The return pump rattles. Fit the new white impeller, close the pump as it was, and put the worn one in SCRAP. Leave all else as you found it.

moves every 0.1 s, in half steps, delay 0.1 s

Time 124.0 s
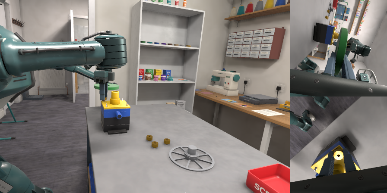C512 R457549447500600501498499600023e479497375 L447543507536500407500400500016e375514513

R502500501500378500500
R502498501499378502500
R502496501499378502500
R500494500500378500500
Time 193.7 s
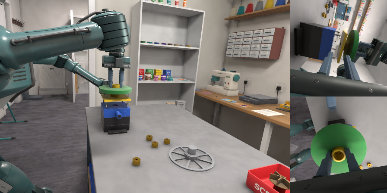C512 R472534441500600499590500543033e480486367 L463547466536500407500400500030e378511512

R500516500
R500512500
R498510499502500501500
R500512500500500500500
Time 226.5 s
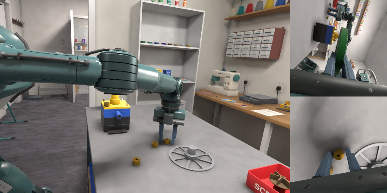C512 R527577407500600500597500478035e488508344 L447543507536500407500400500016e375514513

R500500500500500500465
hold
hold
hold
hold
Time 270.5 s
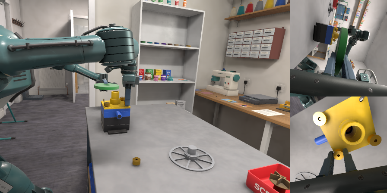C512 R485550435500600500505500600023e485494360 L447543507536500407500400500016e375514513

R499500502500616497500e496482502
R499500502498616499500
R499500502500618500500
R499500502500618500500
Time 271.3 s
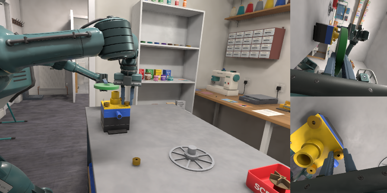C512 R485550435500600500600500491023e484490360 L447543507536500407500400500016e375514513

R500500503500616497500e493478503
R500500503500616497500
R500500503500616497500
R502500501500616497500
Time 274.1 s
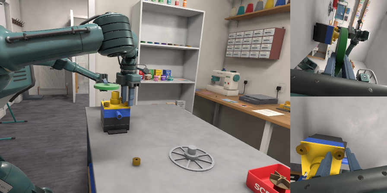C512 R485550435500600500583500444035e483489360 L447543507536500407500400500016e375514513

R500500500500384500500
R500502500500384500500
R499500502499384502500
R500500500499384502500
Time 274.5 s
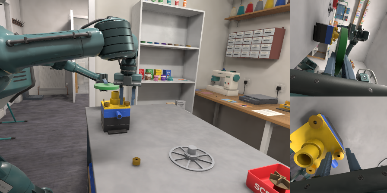C512 R485550435500600500599500516035e484491360 L447543507536500407500400500016e375514513

R500500500502384501500
R500500500502386501500e502504497
R500500500500386500500
R500500500500384500500
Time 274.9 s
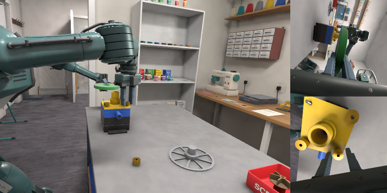C512 R485550435500600500544500590035e484493360 L447543507536500407500400500016e375514513

R500502500499384502500
R500500500499384502500
R500500500502384501500
R500500500502410501464
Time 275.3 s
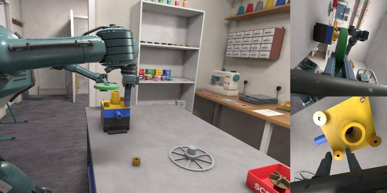C512 R485550435500600500470500596035e485495360 L447543507536500407500400500016e375514513

R500500500500454500500
hold
hold
hold
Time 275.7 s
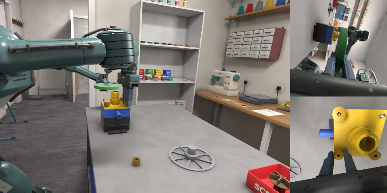C512 R485550435500600500443500582023e485496360 L447543507536500407500400500016e375514513

hold
R499500502500528500500
R499500502500576500500
R499500502500610500500e497486500
R499500502498620499500
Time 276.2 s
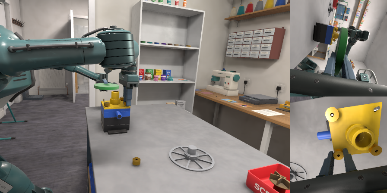C512 R485550435500600500464500593023e485496360 L447543507536500407500400500016e375514513

R499500502498622499500
R499500502498622499500
R499500502498622499500
R499500502498622499500
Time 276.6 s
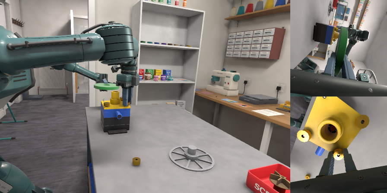C512 R485550435500600500550500586023e485493359 L447543507536500407500400500016e375514513

R499500502498622499500
R499500502498622499500e495482504
R499500502498622499500
R500500503498622499500
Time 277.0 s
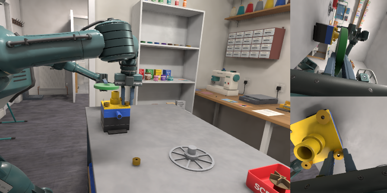C512 R485550435500600500599500514023e484491360 L447543507536500407500400500016e375514513

R500500503498622499500
R500500503500622497500
R500500503500620497500
R500500503500620497500
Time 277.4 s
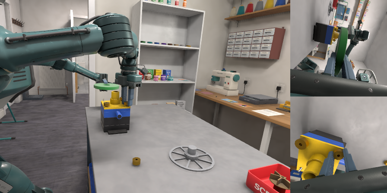C512 R485550435499600500565501424023e483488360 L447543507536500407500400500016e375514513

R500500503500622497500e492476504
R502500501498622499500
R502500501498622499500
R502500501497622498500
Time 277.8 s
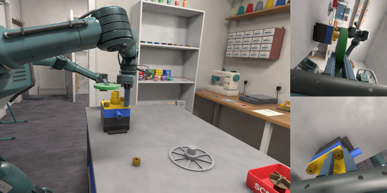C512 R485550435499600501492501400023e482485360 L447543507536500407500400500016e375514513

R502500501497594498500
R500500500498548499500
hold
hold
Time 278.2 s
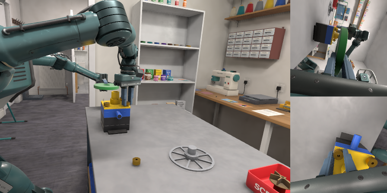C512 R485550435500600500434500425023e481482361 L447543507536500407500400500016e375514513

hold
R502500501500550500500
R502500501500590500500
R500500500500570500500
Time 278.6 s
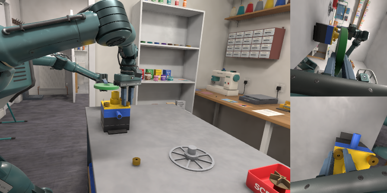C512 R485550435500600500424500435023e481481361 L447543507536500407500400500016e375514513

hold
hold
hold
hold
hold
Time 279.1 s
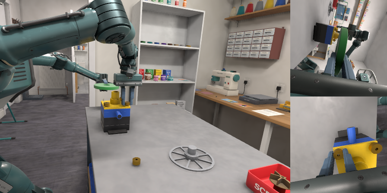C512 R485550435500600500408500460023e480480361 L447543507536500407500400500016e375514513

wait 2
R501500498499504502512
hold
R501500498500502500500
hold
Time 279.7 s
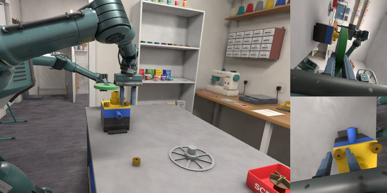C512 R485550435500600500408500461035e480480361 L447543507536500407500400500016e375514513

R498490499
R500474500
R502466487500478500500
R509468463500440500500
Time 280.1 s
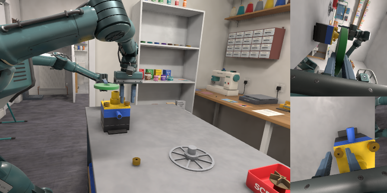C512 R485546434500600500410500456035e480478359 L447543508536500407500400500016e375514513

R515482437499412502500
R521504422499400502500
R521522415500396503500
R521528415502396501500e514522414
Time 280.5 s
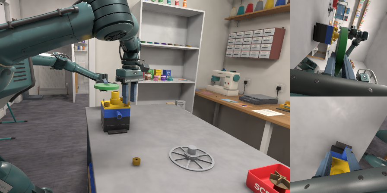C512 R489546418500600500460500408035e484481344 L447543507536500407500400500016e375514513

R521528415500396500500
R521528415500396500500
R521528415499396502500
R520528416500396500500
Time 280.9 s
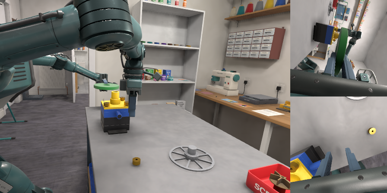C512 R493551402500600500526500403035e485485330 L447543507536500407500400500016e375514513

R520528416500396500500e488526423
R520528416500396503500e483524424
R519530421500400503500e479522429
R519532428500406500500
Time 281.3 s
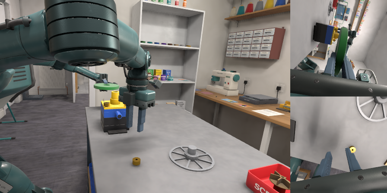C512 R498558382500600500590501456035e482493309 L447543507536500407500400500016e375514513

R514532442500418500500
R510534458500432500500
R507530473500452500500
R504522488
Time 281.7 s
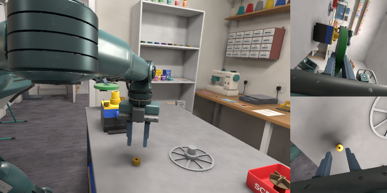C512 R501564372500600500600500502035e479497302 L447543507536500407500400500016e375514513

R501512498
R499506502500500500500
hold
hold
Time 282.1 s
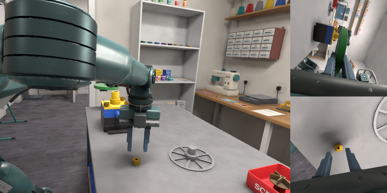C512 R501567372500600500600500507035e479498301 L447543507536500407500400500016e375514513

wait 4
R500500503
hold
hold
hold
R500514497
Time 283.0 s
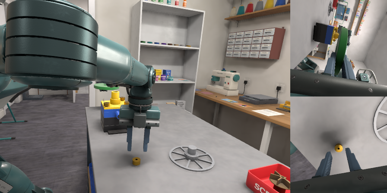C512 R501567372500600500600500507035e479498301 L447543507536500407500400500016e375514513

R500530497
R498540499
R500540500
R500532500
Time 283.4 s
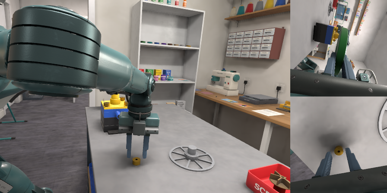C512 R501573372500600500600500507035e479500302 L447543507536500407500400500016e375514513

R500522500
hold
hold
R500500500
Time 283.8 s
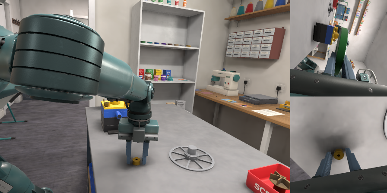C512 R501577372500600500600500507035e480502302 L447543507536500407500400500016e375514513

R500500500500498500465
hold
hold
hold
hold
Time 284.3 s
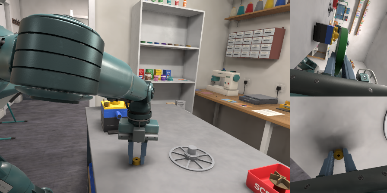C512 R501577372500600500600500508023e480502302 L447543507536500407500400500016e375514513

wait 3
R500492500
R499482502500496500500
R491464516500472500500e503480510
R480446535500444500500
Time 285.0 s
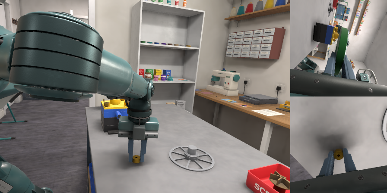C512 R500574372500600500599500511023e479501302 L447543507536500407500400500016e375514513

R467438560500420500500
R456438579500404500500
R448440591499396502500e524468578
R446442594499394502500e520466583
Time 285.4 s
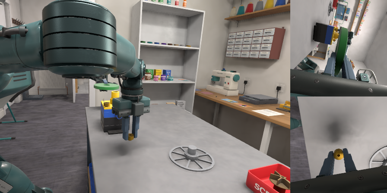C512 R493561386500600500574500567023e483496310 L447543507536500407500400500016e375514513

R446442594502392501500e514466588
R447440592502392501500
R447440592502392501500
R446442594500392503500
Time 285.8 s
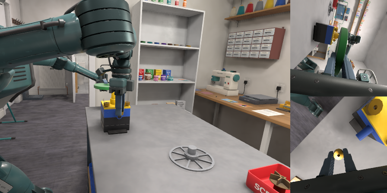C512 R481549406500600500503500600023e486488329 L447543507536500407500400500016e375514513

R448442595500392503500
R446444594502394501500
R447452592502396501500e477482599
R449464589500402500500e471486597
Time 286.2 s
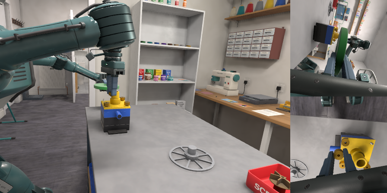C512 R469536427499600500430500572023e485485350 L447543507536500407500400500016e375514513

R454478583501412498500e471496587
R458494573502422501500e471506575
R468510556502436501500
R477524540502450501500
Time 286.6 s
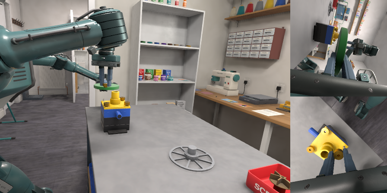C512 R460533443500600499402500517023e478484369 L447543507536500407500400500016e375514513

R488528521502472501500
R498524506500490500500
R500514500
hold
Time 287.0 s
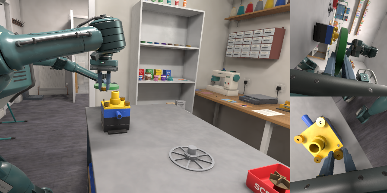C512 R457538447500600499400500499023e477488375 L447543507536500407500400500016e375514513

R500500500
hold
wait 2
R498514499
R500530497
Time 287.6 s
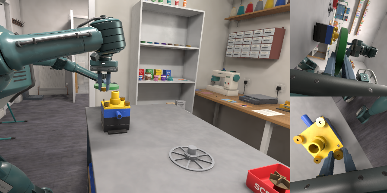C512 R457539447500600499400500500023e477488375 L447543507536500407500400500016e375514513

R500538497
R500536500501500498500
R500530500
R500522500
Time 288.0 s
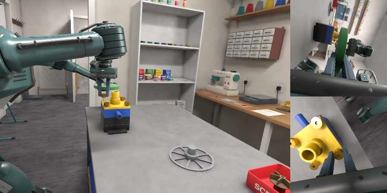C512 R457546447500600500400500499023e478491375 L447543507536500407500400500016e375514513

R500516500
R500514500
R500508500
hold
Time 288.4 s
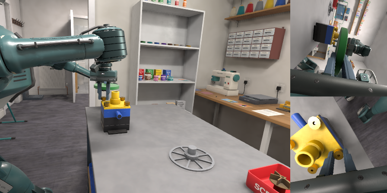C512 R457549447501600500400501500023e478493375 L447543507536500407500400500016e375514513

hold
R500506500500550500500
R499506502500600500500
R499506502500620500500
R499506502501622498500e498484496
